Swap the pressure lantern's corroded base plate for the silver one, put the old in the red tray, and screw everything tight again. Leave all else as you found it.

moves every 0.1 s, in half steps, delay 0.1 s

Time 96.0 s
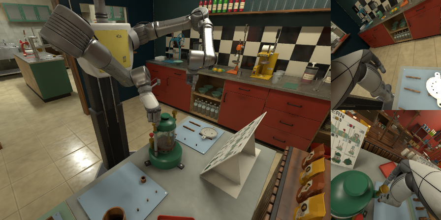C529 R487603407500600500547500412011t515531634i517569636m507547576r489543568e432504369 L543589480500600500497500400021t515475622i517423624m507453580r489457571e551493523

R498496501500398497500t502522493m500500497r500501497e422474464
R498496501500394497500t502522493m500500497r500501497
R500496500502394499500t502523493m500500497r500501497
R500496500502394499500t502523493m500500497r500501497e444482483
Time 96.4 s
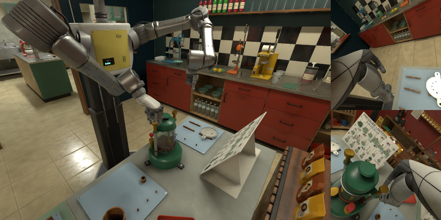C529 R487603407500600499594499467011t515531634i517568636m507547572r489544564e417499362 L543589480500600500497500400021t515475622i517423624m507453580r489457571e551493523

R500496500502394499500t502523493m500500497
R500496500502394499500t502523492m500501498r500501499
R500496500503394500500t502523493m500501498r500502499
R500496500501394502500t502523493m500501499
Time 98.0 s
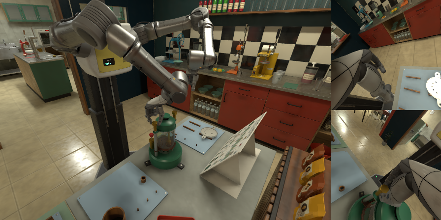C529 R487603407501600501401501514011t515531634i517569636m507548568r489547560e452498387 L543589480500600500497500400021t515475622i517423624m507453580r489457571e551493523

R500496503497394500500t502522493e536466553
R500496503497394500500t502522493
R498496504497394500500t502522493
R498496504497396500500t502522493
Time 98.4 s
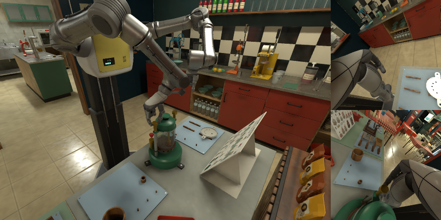C529 R487603407501600501416501446011t515531634i517569636m507548568r489547560e456492395 L543589480500600500497500400021t515475622i517423624m507453580r489457571e551493523

R498496504499426498500t502522493
R498496504500470500500t502522493
R497498502500494500500t502522493 L496498498
R500498503t502522493
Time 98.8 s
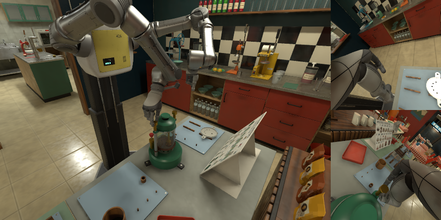C529 R487603407500600500455500411011t515531634i517569636m507548568r489547560e457485399 L543589480500600500497500400021t515475622i517423624m507453580r489457571e551493523

Rt502522493
Rt502522493
Rt502522493
Rt502522493 Lt499504504i499494506
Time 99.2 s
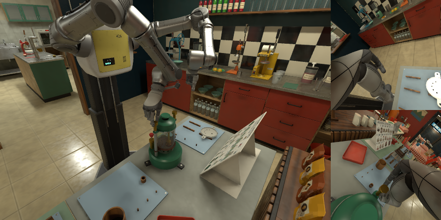C529 R487603407500600500455500411011t515531634i517569636m507548568r489547560e457485399 L543589480500600500497500400021t515475622i517423624m507453580r489457571e551493523

Rt502522493 Lt497514510i498482511
Rt502522493 Lt495527511i499475511
Rt502522493 Lt494530506i500474504
Rt502522493 Li501483500
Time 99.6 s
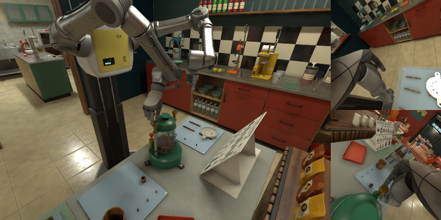C529 R487603407500600500455500411011t515532634i517569636m507548568r489547560e457485399 L543589480500600500497500400043t512489632i515405635m507453580r489457571e551493523

Rt502522493
Rt502522493
Rt502522493
Rt502522493
Rt502522493
Rt502522493
Rt502522493
Rt502519494i503480493
R497498502502506499500t501508498i501491498
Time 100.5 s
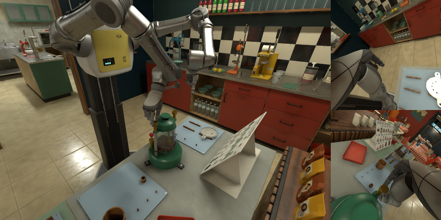C529 R487603407500600500455500411011t515532634i517569636m507548568r489547560e457485399 L543589480500600500497500400073t509510633i516388634m507453580r489457571e551493523

R497498502502516499500t500499500i500501500e502508499
R498498501500536500500
R497498500500556500500t500499500
R497500500502576499500i500500499
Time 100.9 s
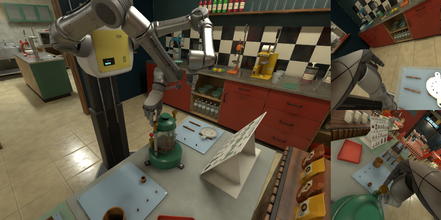C529 R487602407501600500442500418014t515530634i516571636m507548568r489547560e457487399 L543589480500600500497500400073t509510633i516388634m507453580r489457571e551493523

R496500498502594499500t500498500i500501500
R496500498503604500500t499494500i500506500m500499502r500499502
R497502500503606500500i500507500m500499506r500497506e478546459
R497502500502606499500t500497500i500504500m500498508r500497507
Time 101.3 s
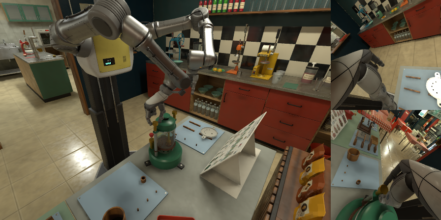C529 R487602407501600500404500473017t515527634i516573636m507548568r489547560e455495392 L543589480500600500497500400073t509510633i516388634m507453580r489457571e551493523

R497500500502606499500m500499508r500498507
R497498500502604499500t500501500i500499500m500500506r500499505
R496500498503604498500m500501504r500500504e443520443
R494500499503606498500
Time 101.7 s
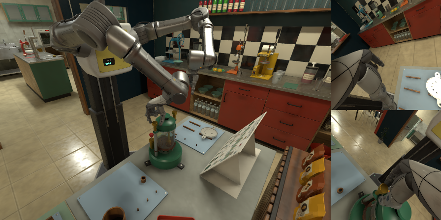C529 R488603407500600499414501550021t514524634i517577636m507546578r489543569e446502381 L543589480500600500497500400073t509510633i516388634m507453580r489457571e551493523

R494500499503606498500
R494500499503606498500
R496498498502606499500
R496498498502606499500e421490460
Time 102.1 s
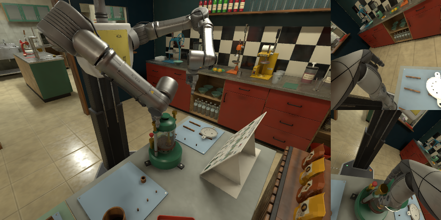C529 R488603407500600499477501597021t514525634i517577636m507547580r489544571e430502369 L543589480500600500497500400073t509510633i516388634m507453580r489457571e551493523

R496498501503604498500
R496498501502568496500
R496498501500526497500
hold
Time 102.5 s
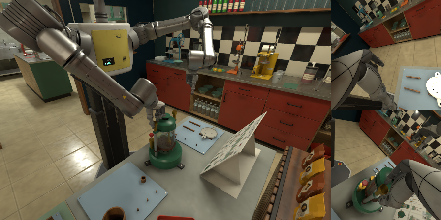C529 R488603407500600500545500590021t514525634i517577636m507547580r489544571e416499362 L542589480500600500497500400073t509510633i516388634m507453580r489457571e551493523

hold
hold
hold
R494498502
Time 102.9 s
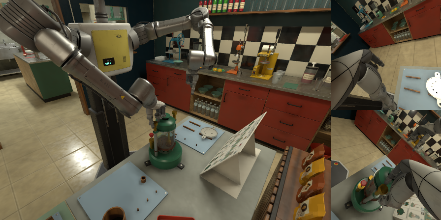C529 R488603407500600500546500589021t514525634i517577636m507547580r489544571e415499362 L543589480500600500497500400073t509510633i516388634m507453580r489457571e551493523

R495498504
hold
hold
hold
